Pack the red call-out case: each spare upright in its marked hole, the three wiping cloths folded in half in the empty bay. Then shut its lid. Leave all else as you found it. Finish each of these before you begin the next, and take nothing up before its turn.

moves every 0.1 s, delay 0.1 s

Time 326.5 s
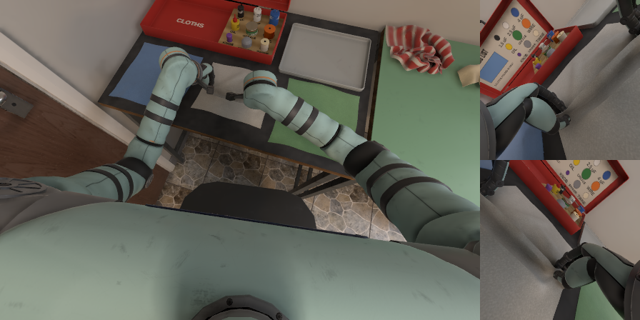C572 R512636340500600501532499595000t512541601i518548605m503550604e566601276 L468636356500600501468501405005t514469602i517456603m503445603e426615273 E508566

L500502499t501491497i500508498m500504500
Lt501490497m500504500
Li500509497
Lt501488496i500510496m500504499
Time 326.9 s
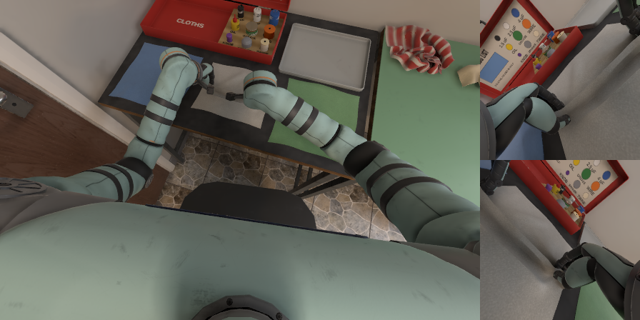C572 R512636341500600501532499595000t512541601i518548605m503550604e566601276 L468636356500600501468501405004t513469602i517457604m503449604e426615273 E508566

L500502498m500504499
Lt501487495
Li498510496
Lm500503499
Li498511496
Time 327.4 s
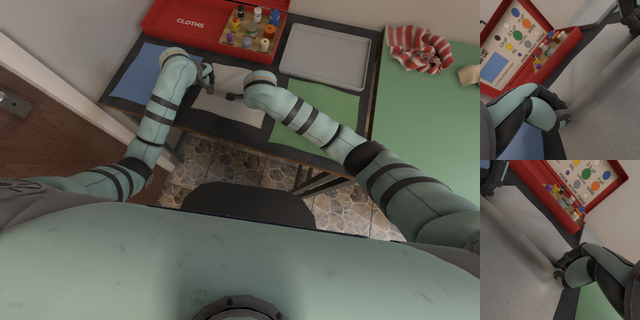C572 R512636340500600501532499595000t512541601i518548605m503550604e566601276 L468636356500600501468501405002t514469603i519457604m503452603e427615273 E508566

hold
Lt501486495
L501502498i497511496m501502500
L501502498
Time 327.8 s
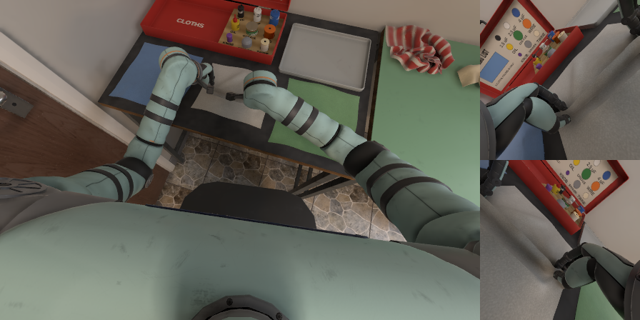C572 R512636340500600501532499595000t512541601i518548605m503550604e566601276 L468636356500600501468501405000t514469603i520458605m503453603e427615273 E508566

Lt501485495i497512495
L499502499500500500500t502484494m500502499
Li500513494
Lm500502500
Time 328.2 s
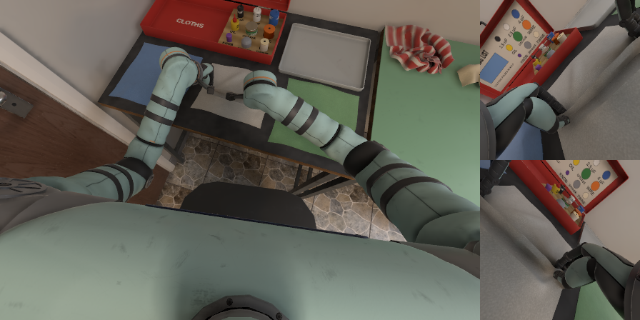C572 R511636341500600501532499595000t512541601i518548605m503550604e565601276 L468636356501600501468502405001t511469603i515458605m504455603e426615273 E508566

hold
Lt502484494
R500499499 Lm500502499
R500497499 L500500498
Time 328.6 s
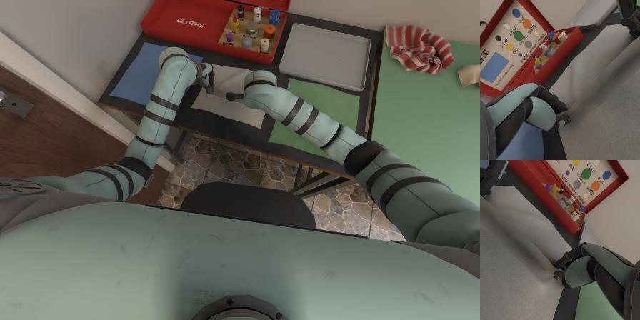C572 R512636340500600501532499595000t512541601i518548605m503550604e566601276 L468636356501600501468502405000t513469603i519458605m504455604e426615273 E508566

R500494499 L500497498t502484494
R500490499 L500492498
R500487498 L500487498
R500485498 L500485498t502484494
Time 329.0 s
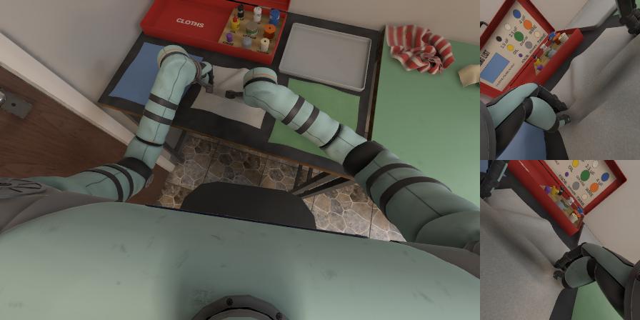C572 R511633340500600501532500595000t512541601i518548605m503550604e565601275 L468634356501600501468501405000t513468603i519458605m504455603e427614272 E508566

R500483498 L500483498i497513494
R501482498 L501481499
R500481498 L500480499i497514494m500502499
R500481498e497496504 L500481498499500500500
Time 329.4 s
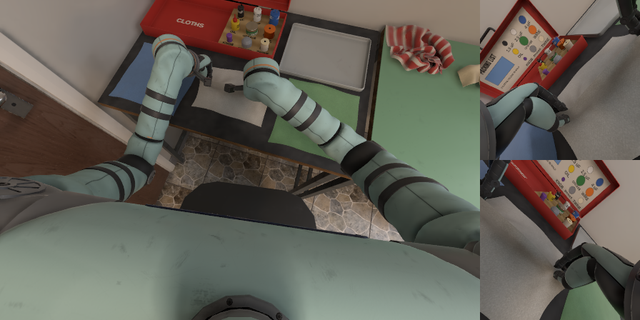C572 R511626340500600501532499595000t512541601i518548605m503550604e564601276 L468626355501600501468501405000t512468603i518457605m504455603e428614274 E508566

R500481497e499494506 L500481497
R500481497e500493508 L500480497t503483493m500503499
R499481497e502490510 L500481497i497515493m500504499
R500481497e503489511 L499481498
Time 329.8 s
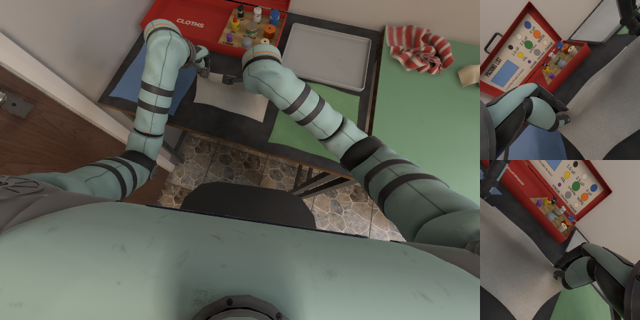C572 R511618339500600501532499595000t512541601i518548605m503550604e563599278 L468618355501600500468501405000t512468603i519458605m504455603e430613277 E508566

R500480496e503488511 L499481497
R499481496499500500500e503488511 L500481497e502495510
R499481496e503487511 L500481497e495492512
R500482496e504486510 L499482497e493491512
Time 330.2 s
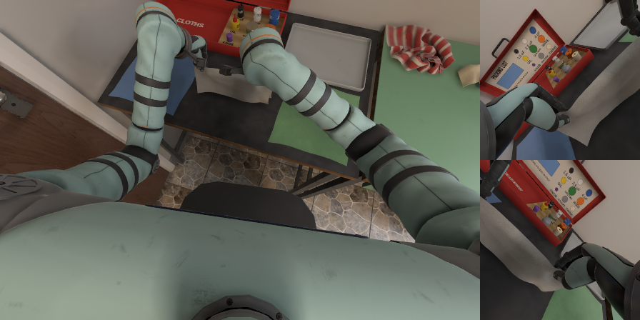C572 R510610338500600500532500595000t512541601i518548605m503550604e564594282 L467610354501600500468501405000t511468603i518458605m504456604e431611280 E508566

R500484496e503488509 L499484497e497493510
R500486497 L500486497
R500489497 L500489498499501501500
R500492497 L500492498
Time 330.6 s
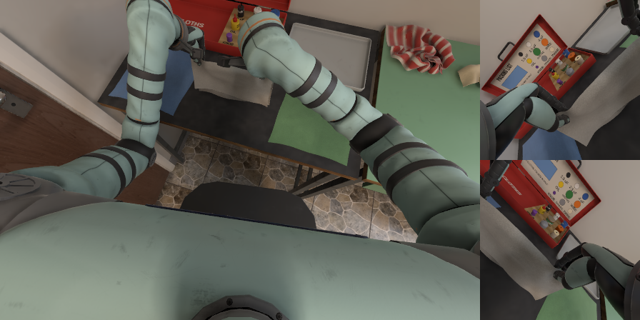C572 R510603337500600500532500595000t512541601i518548605m503550604e565590286 L467604353500600500468500405000t511468603i518458605m504456604e430608284 E508566

R500495498 L500494498500500500500
hold
hold
hold
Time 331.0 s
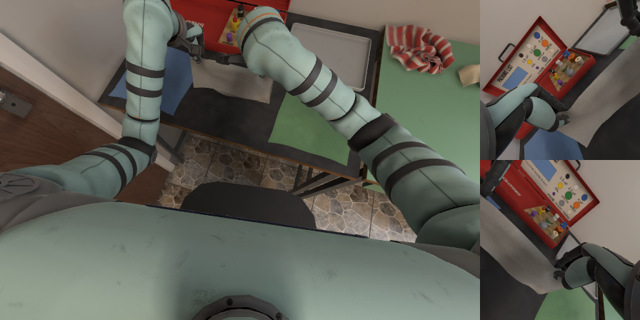C572 R510602336500600500532500595000t512541601i518548605m503550604e564590286 L467603353500600500468500405000t511468603i518458605m504456604e430608285 E508566

hold
B501501500
B506505501
R500498499 L500499500 B514513502
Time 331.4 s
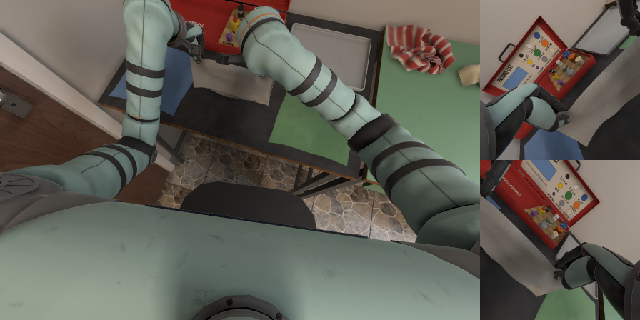C572 R510602337500600500532500595000t512541601i518548605m503550604e564590286 L467602353500600500468500405000t511468603i518458605m504456604e430608285 E508566

B522521502
B530527503
B537533505
B541538506
